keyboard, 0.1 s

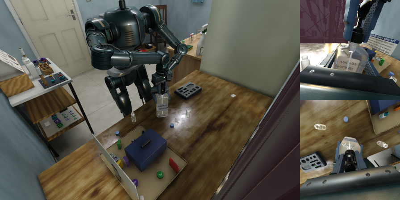R 45 544 721, -1 100 -2, -85 -1 -52, 31. L 47 607 710, 13 0 -99, -99 0 -13, 75. Base. Camera 744, -3 65 76, 100 5 0

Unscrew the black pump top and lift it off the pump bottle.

R> q12 x6 L> x5
